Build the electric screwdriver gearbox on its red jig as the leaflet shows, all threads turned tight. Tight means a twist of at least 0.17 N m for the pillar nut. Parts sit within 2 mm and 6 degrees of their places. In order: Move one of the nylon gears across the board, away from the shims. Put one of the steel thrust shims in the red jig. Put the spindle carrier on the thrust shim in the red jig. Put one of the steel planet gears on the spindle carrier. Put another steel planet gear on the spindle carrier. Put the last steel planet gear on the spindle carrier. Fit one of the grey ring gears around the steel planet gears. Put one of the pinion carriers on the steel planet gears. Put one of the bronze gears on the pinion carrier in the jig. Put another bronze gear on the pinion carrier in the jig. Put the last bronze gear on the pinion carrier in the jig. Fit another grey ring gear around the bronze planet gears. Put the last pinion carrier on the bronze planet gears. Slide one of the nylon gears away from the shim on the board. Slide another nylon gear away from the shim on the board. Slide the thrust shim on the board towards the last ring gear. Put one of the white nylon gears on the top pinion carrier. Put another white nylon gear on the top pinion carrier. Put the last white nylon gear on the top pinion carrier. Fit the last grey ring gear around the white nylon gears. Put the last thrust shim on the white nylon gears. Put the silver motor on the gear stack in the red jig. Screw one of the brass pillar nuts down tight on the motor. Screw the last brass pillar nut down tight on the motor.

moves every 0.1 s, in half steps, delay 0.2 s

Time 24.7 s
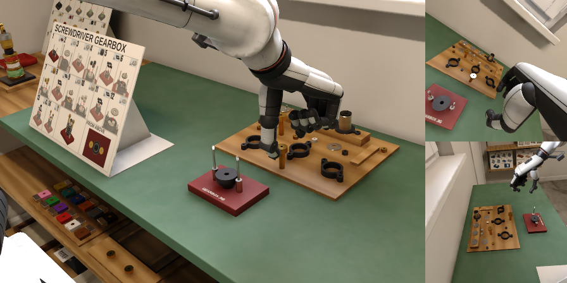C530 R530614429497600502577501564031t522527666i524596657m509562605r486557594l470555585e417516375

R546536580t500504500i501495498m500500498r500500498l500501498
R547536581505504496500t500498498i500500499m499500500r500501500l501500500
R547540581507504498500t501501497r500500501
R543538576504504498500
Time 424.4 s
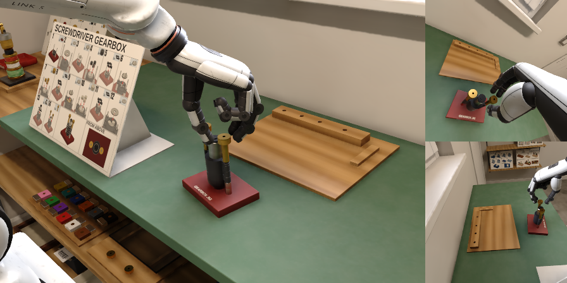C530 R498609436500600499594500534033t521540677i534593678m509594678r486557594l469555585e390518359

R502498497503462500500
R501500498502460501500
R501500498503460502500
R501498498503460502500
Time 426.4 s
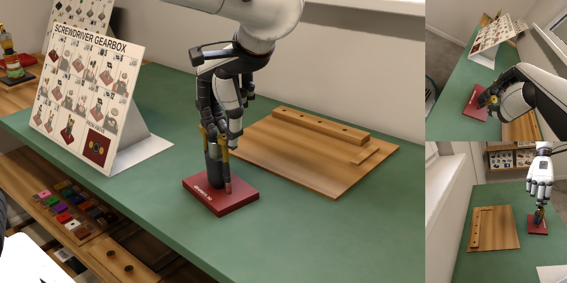C530 R499609435500600501457499590033t521540677i534593678m509594678r486557594l469555585e424518377

hold
Rt500505500i500495500m500494500
R500498500t500505500i500495500m500494500
Rt500505500i500495500m500499499
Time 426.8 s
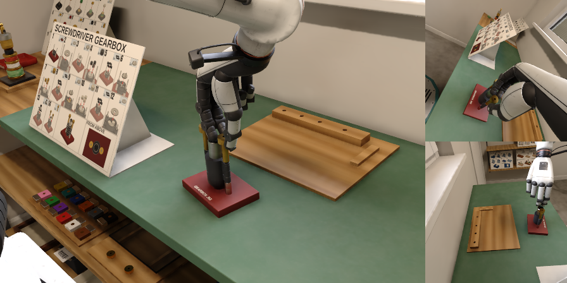C530 R499610435499600501457499590025t521544677i534590678m509590678r486557594l469555585e424518377

Rt500500499i500495500
Rt500503499i499499500m500496499
Rt501508498i499498499m500493499r500500498l501500498
Rt501511497i499497498m500493498r500500496l501501496
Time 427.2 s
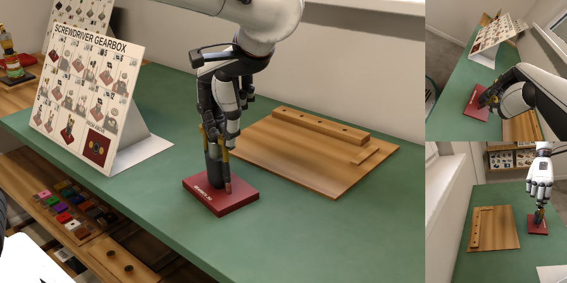C530 R499610435499600501457499590018t521547677i534585678m509587678r486557594l469555585e424518377

R500498497500506500500r500500496
R498498499500530500500i499496499r500500496l501501496
R497498498500556500500r500500496l501501496
R497498498498574499500t500511498i499495499m500494498r500500496
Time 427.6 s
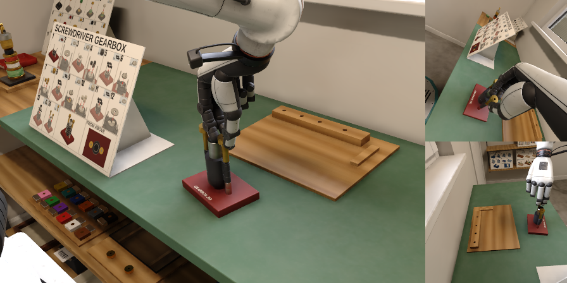C530 R499610435499600501459499591016t521548677i534585678m509586679r486557590l470556581e424518377

R496498499500582497500t501512497m500493497r500501496l500501497
R496498499501576496500t501513496i499494498m500492497r500501496l500501497
R497498498501570496500r500501496l500501497
R498498499500564497500r499501496l500501497
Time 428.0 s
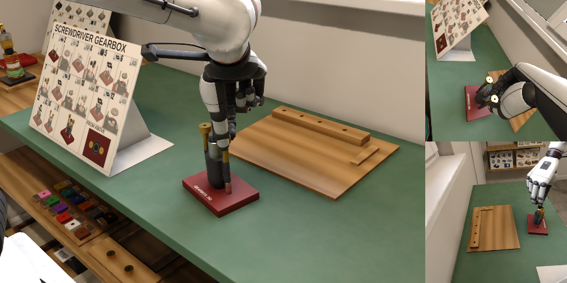C530 R499610435499600501515500599016t521548677i534584678m509586678r486558585l470558576e409516372

R497498500500556497500
R497498500500548497500r499502498l500501498
R498498499500544497500
R498498499498542499500
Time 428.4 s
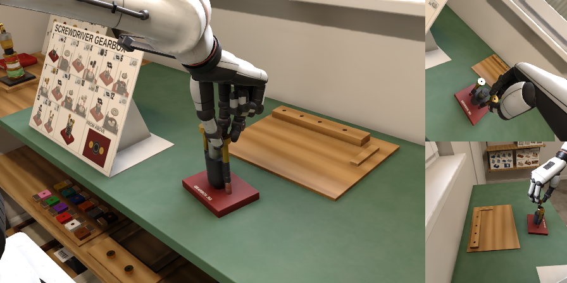C530 R499610435499600501557500582015t521548676i534584678m509586678r486558580l469559573e395516367

R497498500498542499500r500502499
R499500502498540499500
R499500502498538499500
R499498502498540499500
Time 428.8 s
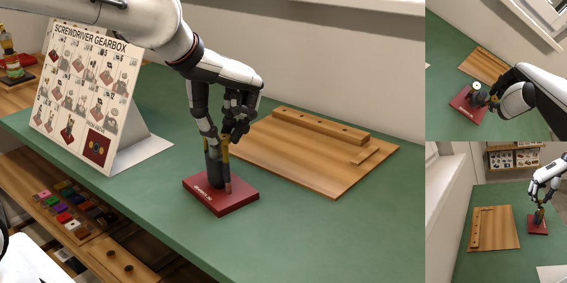C530 R498610435499600501580500560015t521548676i534585678m509586678r486561579l469560572e389518363

R497498500497540498500
R499500502497542498500
R499500502498548499500
R500498500498552499500
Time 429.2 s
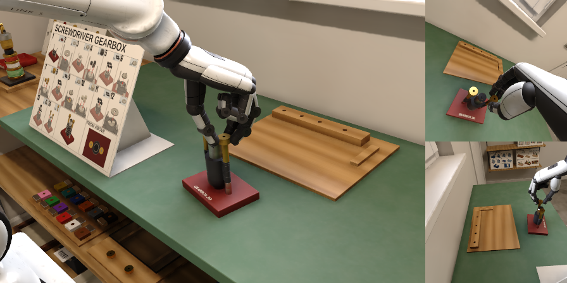C530 R498610435500600501594499533015t521549676i534585678m509586678r486561579l469560572e389518360

R500498500497562500500
R499498502497574500500
R500498503497584500500
R502498501497594500500
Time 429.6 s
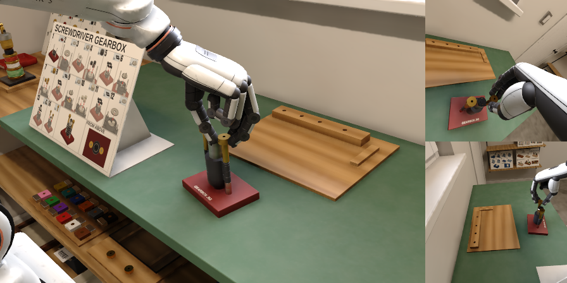C530 R498610436501600501600499490015t521548676i534585678m509586678r486561579l469560572e395517361

R502498501497600500500
R503498500496604502500
R503498500498602503500
R503498500498600503500
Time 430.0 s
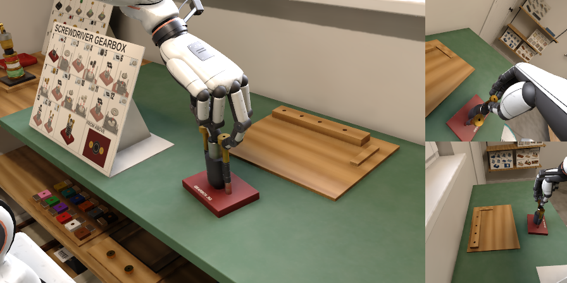C530 R498610436502600501575499434016t522548676i534585678m509585678r486561579l469560572e409516376

R504498498498600503500
R504500498499600502500
R502500497499592502500
R502500497500580503500
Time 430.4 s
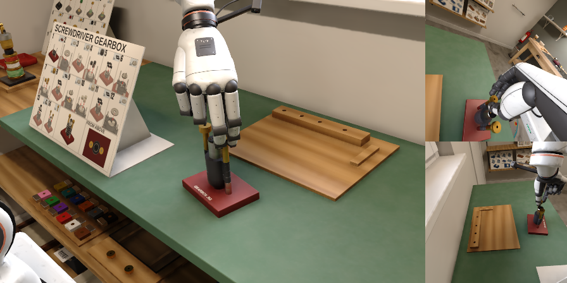C530 R499610436501600499499499400016t521548676i534584678m509585678r486561579l469560572e425521394

R501500498500554503500
hold
R500498497502504501500
hold
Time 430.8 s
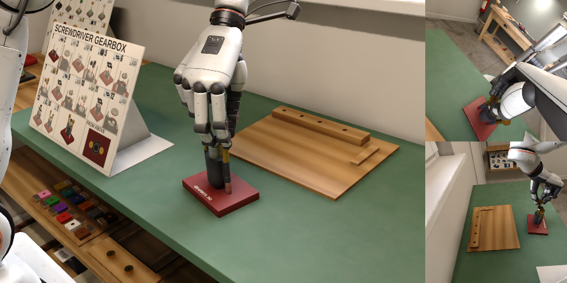C530 R499610436500600499452499412015t521548676i534584678m509586678r486561579l469560572e436527400

Rt502512497i499495498m499493497
Rt501505499i500498499m500497499
Rt500499500i500501500m501500500
Rm500501500
Rt500499500i500502500m500502500
Rt500498500i500502500m500502500
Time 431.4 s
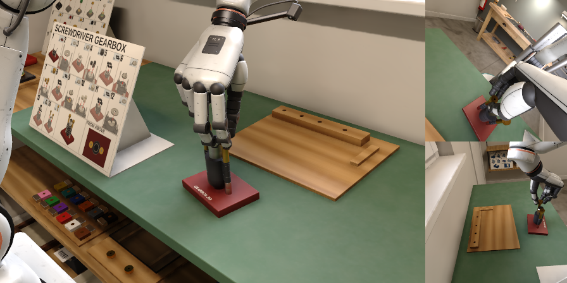C530 R499610436499600499451499413019t521546677i534585678m510587679r486561579l469560572e437527400

Rt500496500i500504500m500504500
Rt500493499i500507500m500507499r500498506l501498505
Rt501495500m500505499r500498505l500498504
Rr500497510l501497508
Rr500499506l500499505
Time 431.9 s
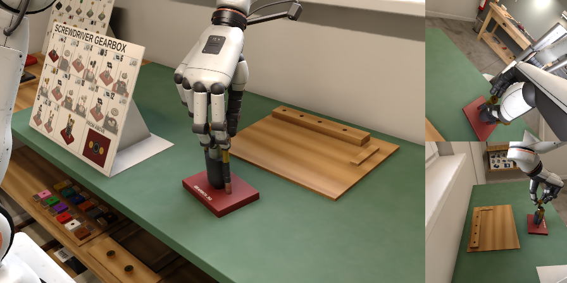C530 R499610436499600499451499413030t521541676i534591678m509593678r486560583l469558575e437527400

Rr500500505l500500504
R498496499r500500503l500500502
R498492499r500500503l501500502
R500490497l501500502
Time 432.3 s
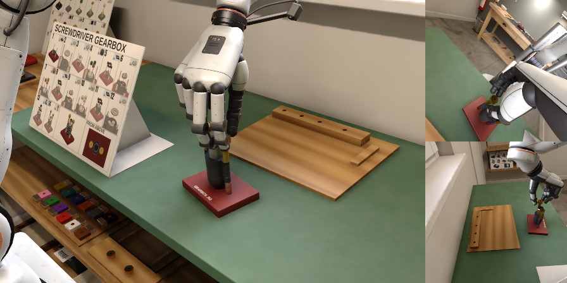C530 R499610436499600499451499413033t521539677i534593678m509594678r486558590l469557581e437527400

R498492499500478500500r500499502l501500502
R498496499500450500500l500499502
R496496499500424500500
R496496499501406498500
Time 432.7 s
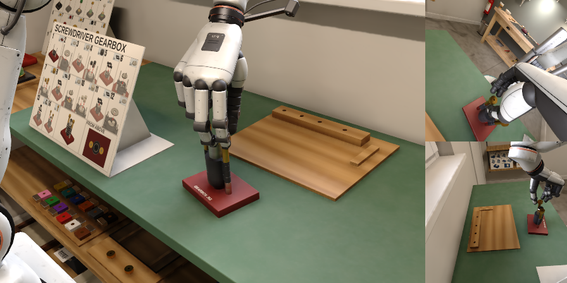C530 R499609436499600499461499408033t521539677i534593678m509594678r486557593l470556584e436526400

R496496499501400498500l501500500
R496496499501398498500
R497496498501400498500
R497496498501398498500
